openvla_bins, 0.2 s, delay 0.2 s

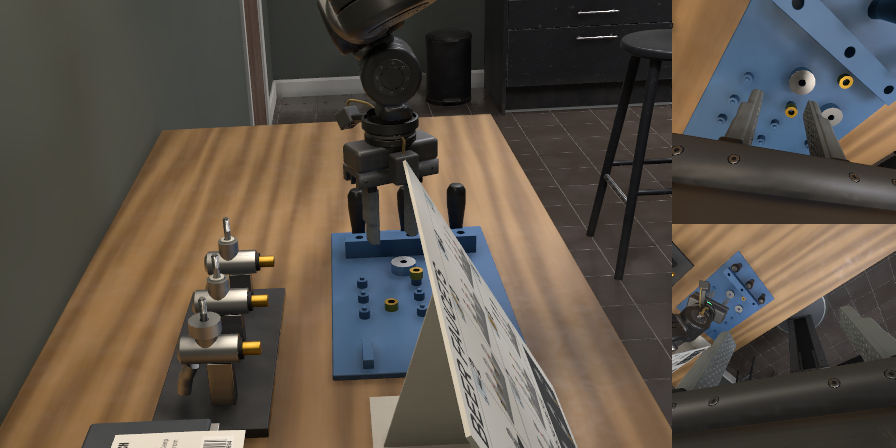R 100 -498 1230, 5 92 40, 36 -39 85, 110. L 72 7 1163, 5 92 40, 91 -20 36, 44. Camera 552, -5 -92 -40

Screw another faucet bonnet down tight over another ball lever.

128 128 128 128 128 128 255 130 131 132 128 127 128 101
